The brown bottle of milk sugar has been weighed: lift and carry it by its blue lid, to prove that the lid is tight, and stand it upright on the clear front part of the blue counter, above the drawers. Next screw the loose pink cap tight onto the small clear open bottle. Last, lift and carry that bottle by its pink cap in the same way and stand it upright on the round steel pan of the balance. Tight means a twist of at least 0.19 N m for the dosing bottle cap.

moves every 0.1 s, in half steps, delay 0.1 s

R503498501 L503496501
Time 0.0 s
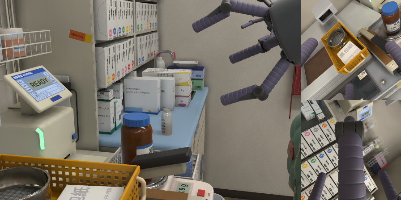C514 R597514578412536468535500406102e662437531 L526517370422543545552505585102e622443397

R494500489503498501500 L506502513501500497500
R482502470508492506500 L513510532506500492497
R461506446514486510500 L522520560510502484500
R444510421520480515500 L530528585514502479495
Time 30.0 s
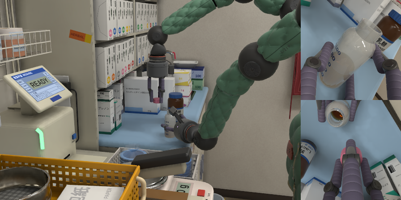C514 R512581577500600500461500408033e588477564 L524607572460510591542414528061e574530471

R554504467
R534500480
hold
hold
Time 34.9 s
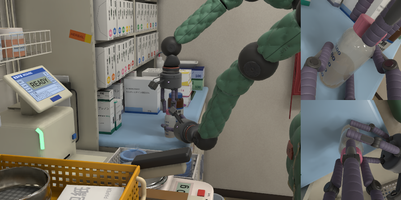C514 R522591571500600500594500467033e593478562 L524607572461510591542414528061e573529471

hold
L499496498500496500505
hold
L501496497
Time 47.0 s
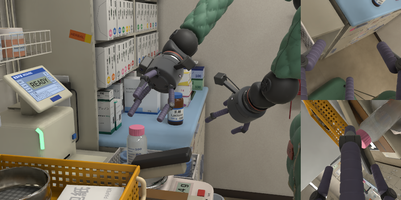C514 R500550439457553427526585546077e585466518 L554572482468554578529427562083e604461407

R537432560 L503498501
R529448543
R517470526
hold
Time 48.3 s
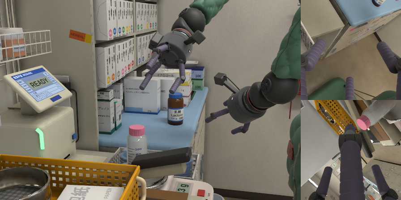C514 R506538449458553427526585546080e595456528 L554572482468554578529427562083e604461407

done
